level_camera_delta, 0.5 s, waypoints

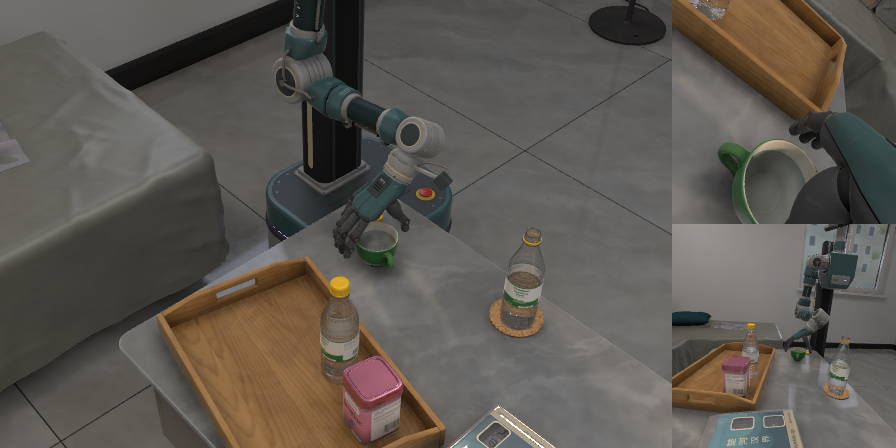R 78 1197 1310, 1 100 -1, -86 1 -51, 96, tips 15 -21 118, 21 115 119, 4 115 120, -13 115 117, -27 110 98. Camera 1249, 0 66 75, 100 0 0

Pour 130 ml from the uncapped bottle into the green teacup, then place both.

R500500500500500500488t500519506i500480507m500481506r500482505l500485509
